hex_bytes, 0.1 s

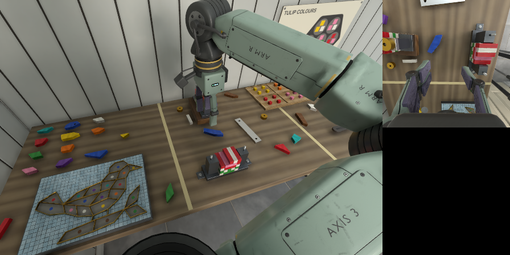R 50 338 399, 7 100 2, 32 -1 -95, 62. Base. Camera 486, 0 71 71, 100 0 0

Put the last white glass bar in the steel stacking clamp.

7D46DC7F980282E7F67BA800800800
